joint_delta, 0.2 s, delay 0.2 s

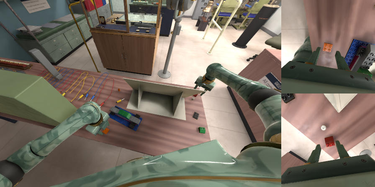R joints 49 56 -51 54 98 -90 -105, 469 -554 47, 0 1 -100, 84 54 1, 49. L joints 34 34 -58 114 85 -122 -26, 348 153 44, -1 0 -100, 77 -64 0, 49. Torso joints 382. Base. Camera 125 -17 611, 60 -14 -79, -23 -97 0

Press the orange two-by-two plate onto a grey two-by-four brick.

R503476500465485514467500 L488499501490477518481500 B500500500
